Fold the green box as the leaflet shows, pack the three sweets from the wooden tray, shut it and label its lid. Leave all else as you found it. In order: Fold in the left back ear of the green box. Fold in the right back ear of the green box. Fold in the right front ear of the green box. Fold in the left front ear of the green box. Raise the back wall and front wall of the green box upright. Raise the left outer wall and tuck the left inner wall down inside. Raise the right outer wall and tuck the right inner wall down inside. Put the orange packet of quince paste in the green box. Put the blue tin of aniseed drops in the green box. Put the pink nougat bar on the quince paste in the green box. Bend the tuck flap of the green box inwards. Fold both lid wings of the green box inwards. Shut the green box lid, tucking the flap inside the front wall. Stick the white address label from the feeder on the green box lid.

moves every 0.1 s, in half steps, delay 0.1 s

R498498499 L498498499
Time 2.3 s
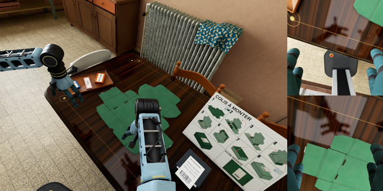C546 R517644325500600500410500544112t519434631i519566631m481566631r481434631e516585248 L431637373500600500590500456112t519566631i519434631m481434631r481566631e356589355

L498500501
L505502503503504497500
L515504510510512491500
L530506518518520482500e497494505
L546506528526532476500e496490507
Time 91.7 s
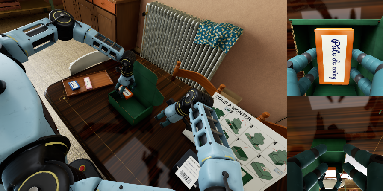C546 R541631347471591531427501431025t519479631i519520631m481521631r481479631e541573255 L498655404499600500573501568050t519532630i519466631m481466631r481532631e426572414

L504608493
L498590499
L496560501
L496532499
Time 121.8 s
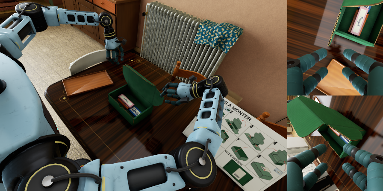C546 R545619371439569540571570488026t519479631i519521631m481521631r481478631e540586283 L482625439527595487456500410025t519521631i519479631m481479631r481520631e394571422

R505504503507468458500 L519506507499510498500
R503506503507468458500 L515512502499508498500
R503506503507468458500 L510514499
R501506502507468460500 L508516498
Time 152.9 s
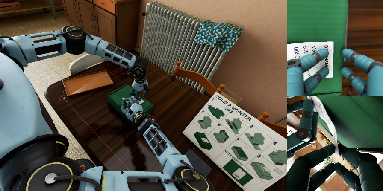C546 R500650381456532584454572448000t518495631i519505631m481504631r481494630e540595269 L518656402509599509569487571021t518519631i519482630m481482630r481519631e440582405

Rt500497500i500503500m500503500r500497500
Rt500495500i500505500m500505500r500495500
R500498500t500491500i500510500m500508500r500494500 Li500496502m500497502
Ri500511500m500508500r500494501
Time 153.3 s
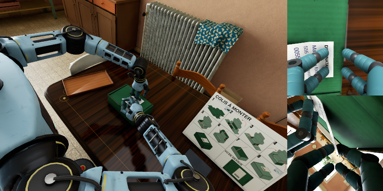C546 R500650381456532584454572448000t518491631i519508631m481507631r481491630e540595269 L518656402509599509569487571021t518519631i519482631m481482631r481519631e440582405

Rt500496500i500510500
Ri500508499 L498512501
Ri500506500 Li500496501
Ri500504500r500499500 Lm500497501
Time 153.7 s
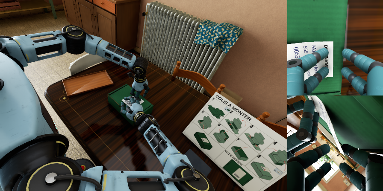C546 R501650381456532584454572448017t518485631i519518630m481515631r481485631e540595270 L518656402509599509569487571021t518519631i519481631m481481631r481519631e440582405

hold
Ri500502501
Ri500501501
Ri500500501
hold
Ri500499500 Li500495501
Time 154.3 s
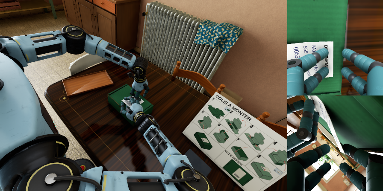C546 R501650381456532584454572448017t518485631i519518631m481515631r481485631e540595269 L518656402510599509569487571021t518519631i519481631m481481631r481519631e439582405

hold
Ri500499500
Ri500499500
Ri500499500 Li500495502
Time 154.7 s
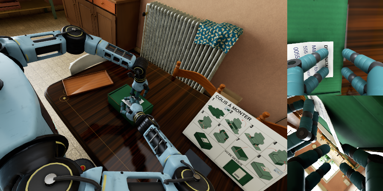C546 R500650380456532584454572448016t518485631i519517631m481515631r481485631e540595269 L518656402510599509569487571021t518519631i519481631m481481631r481519631e439582405

Ri500499500
Ri500499500 Lm500496502
Ri500499500
R501502502i500499500
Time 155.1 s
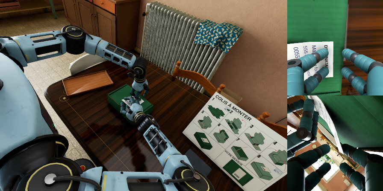C546 R500650380456532584454572448015t518485631i519516631m481515631r481485631e540595269 L518656402510599509569487571021t518519631i519481631m481481631r481519631e439582405

hold
Li500494502
hold
hold
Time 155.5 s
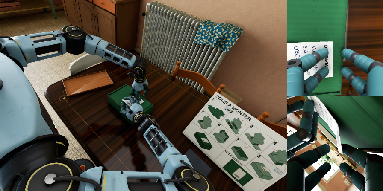C546 R501650381456532584454572448015t518485631i519516631m481515631r481485631e540595270 L518656402510599509569487571021t518519631i519481631m481481631r481519631e439582405

R494498495
R488498489
R476496476
R465494465
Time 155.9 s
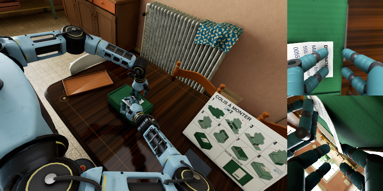C546 R500650380456532584454572448014t518485631i519515631m481515631r481485631e540595269 L518656402510599509569487571021t518519631i519481631m481481631r481519631e439582405

R465492466
R474494474i500503501 Li500499501
Li500502500m500503500
Li500503500m500503500
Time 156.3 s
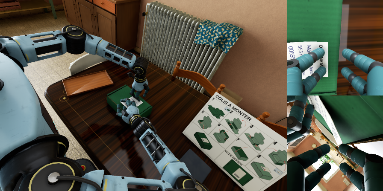C546 R496649376456532584454572449013t518485631i519514631m481515631r481484631e539597264 L518655402509599509569487571028t518519631i519475632m481476632r481519631e440582405

Ri500501500 Li500503500m500503500
Li500503500
Li500504500m500504499
Li500505500
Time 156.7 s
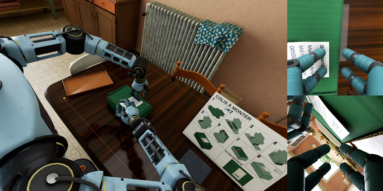C546 R495649375456532584454572448014t518485631i519515632m481515631r481484631e539597264 L518656401509599509569488571026t518519631i519477632m481478632r481519631e440582405

R499502504 Li500506500m500504499
Li500507500
Lm500501500
Li500508500m500499500
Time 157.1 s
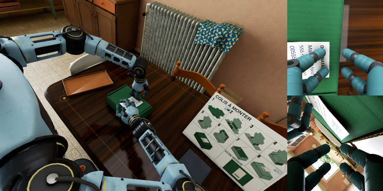C546 R495649375456532584454572448015t518485631i519516631m481515631r481484631e539597264 L518656401508599509569488571025t518519631i519477631m481482631r481519631e440582405

Li500509500m500499500
hold
hold
Li500504500
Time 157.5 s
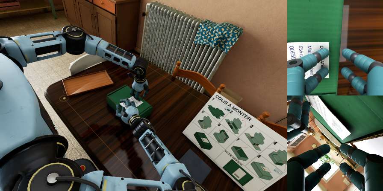C546 R495649375456532584454572448015t518485631i519516631m481515631r481484631e539597264 L518656402509599509569487571019t518519631i519483631m481481631r481519631e440582405

hold
Li500501500m500500501
R501500498 L499510504
R519492473 L499502504i500499500
R540482444 L499490504i500498500
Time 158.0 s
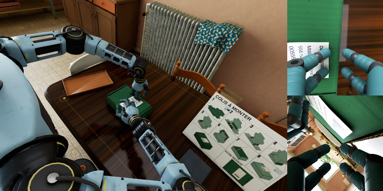C546 R495649375456532584454572448015t518485631i519516631m481515631r481484631e539597264 L518656402509599509569487571018t518519631i519485631m481481630r481519631e440582405

R558472420 L499480504
R565466410 L498472499i500497500m500501501
R565462404 L478476475499502502500
R565460402 L454490451494504508500
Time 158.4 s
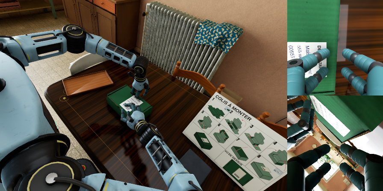C546 R502647367456532584454572448015t518485631i519516631m481515631r481484631e540590254 L519655402510599509569487571019t518519631i519483631m481481631r481519631e439581406

R565460404 L437504433489504512500m500500499
R565462408e468464413 L433512428487504512500i500499500
R547472432e471480431 L446518445488502510500
R527484459 L467522466
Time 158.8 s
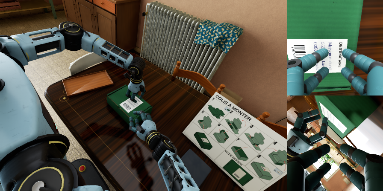C546 R514640350457532584454572449015t518485631i519516631m481515631r481484631e537581240 L511653394506600505571492570021t518519631i519481631m481481631r481519631e436580408

R509494483 L483526486
L493528496
L496522499
L496512499
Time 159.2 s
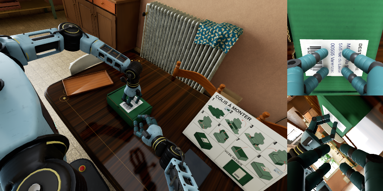C546 R518638345456532584454572448015t518485631i519516631m481515631r481484631e534580234 L507657389503600502571496570022t518519631i519481631m481481631r481519631e435581409

L498498499m500500501
L495482497
L483480486t500499500i500502500m500502500r500497500
L469482474t500500501i500500501m500499500r500500501
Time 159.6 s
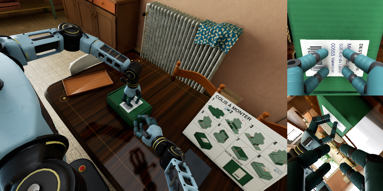C546 R518638345456532584454572448015t518485631i519516631m481515631r481484631e535580235 L507657389503600502571497570022t518519631i519481631m481482631r481519631e435581409

L469498472m500499500r500501500
L478512482i500499500r500501500
L489522493
L496526499t500500499
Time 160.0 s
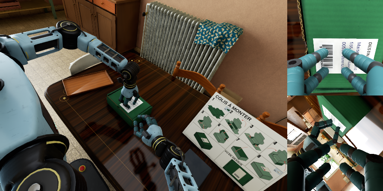C546 R518638345456532584454572448015t518485631i519516631m481515631r481484631e534580234 L503655385503600502571496570022t518519632i519481631m481481631r481519631e433580411

L498520501
L496514499
L498498499
L498482501i500499501
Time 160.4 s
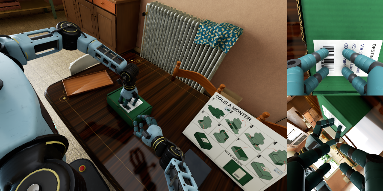C546 R518638345456532584454572448015t518485631i519516631m481515631r481484631e535580234 L503657385503600502571496570022t518519631i519482630m481481631r481519631e433581410

L498478501
hold
hold
hold
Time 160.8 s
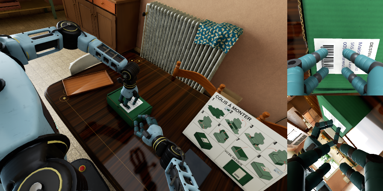C546 R518638345456532584454572448015t518485631i519516631m481515631r481484631e534580234 L503655385503600502571497570022t518519631i519481631m481481631r481519631e432580411

hold
hold
hold
hold
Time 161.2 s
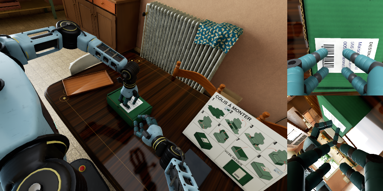C546 R518638345456532584454572448015t518485631i519516631m481515631r481484631e534580234 L503654385503600502571497570023t518519631i519481631m481481631r481519631e432580411

R495496497
hold
hold
hold
Rt500495500i500505500m500505500r500495500 L489472512t500505501i500495500m500495500r500505500e492480507
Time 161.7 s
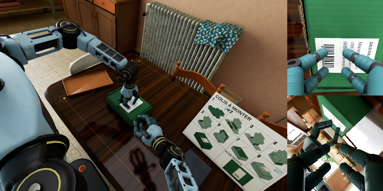C546 R518638345456532584454572448015t518485631i519516631m481515631r481484631e534580234 L503654385503600502571497570023t518519631i519481631m481481631r481519631e432580411

Rt500483500i500517500m500517500r500483500 L478444525t500517501i500483500m500483500r500517500
Rt500478500i500521500m500522500r500478500 L464428548t500518500i500482500m500482500r500518500
Rt500484500 L455428565
L448432580
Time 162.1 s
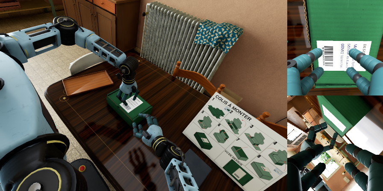C546 R518638345456532584454572448042t518470631i519529632m481528631r481471632e534579234 L501648388503600502571496570049t518533632i519468632m481469631r481531631e429576413

L446434587
L445436589
L448442584
L460456562501500502500
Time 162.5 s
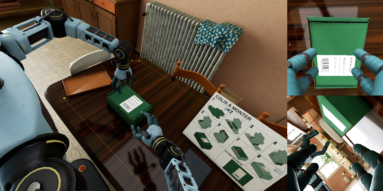C546 R518638345456532584454572448058t518462631i519537631m481538631r481462631e534579234 L493638401503600502571496570060t518538631i519462631m481462631r481537631e417571418

hold
hold
hold
hold
